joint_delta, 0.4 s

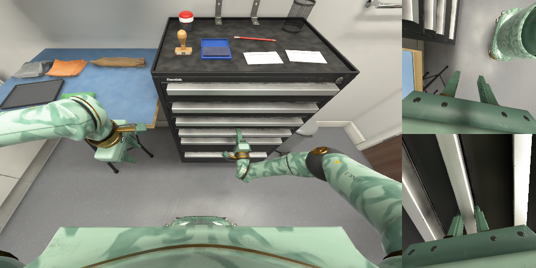R joints 62 24 -124 70 -16 -101 86, 572 -193 636, 100 1 0, 0 0 100, 24. L joints 85 64 -85 140 103 -100 13, 376 222 817, 7 -8 -99, -100 6 -7, 41. Torso joints 214. Base. Head 0 58. Camera 193 0 1231, 53 0 -85, 0 -100 0

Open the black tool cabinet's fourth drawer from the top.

R489514507528496477500476 L499501500502498500501500 B500500500
